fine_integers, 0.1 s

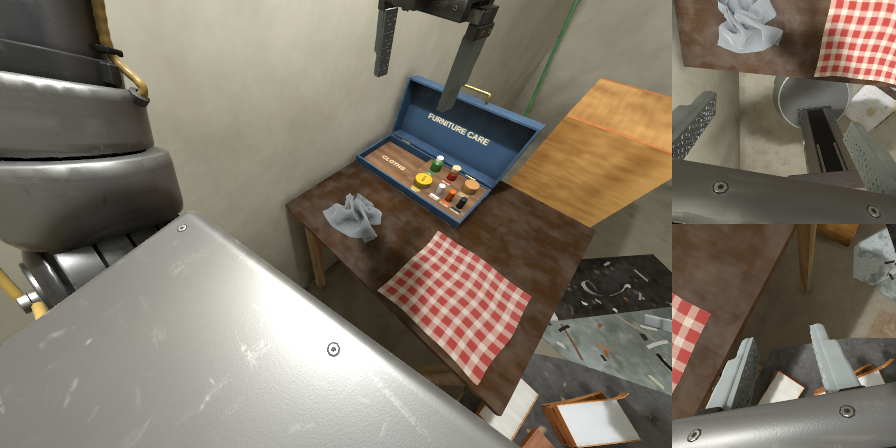R 537 -420 142, 45 22 -86, 46 -89 1, 45. L 440 147 452, 0 0 -100, -34 -94 0, 110. Head 35 55. Camera 109 40 590, 47 33 -82, 57 -82 0
53651,-42009,14189,-28434,-6889,-7706,4501,44032,14670,45247,-30928,5413,10,11000,6097,9604

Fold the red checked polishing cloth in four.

49385,-46964,14191,-28964,-5551,-7836,4501,45238,10404,45245,-30637,6906,-4,11000,6098,9602
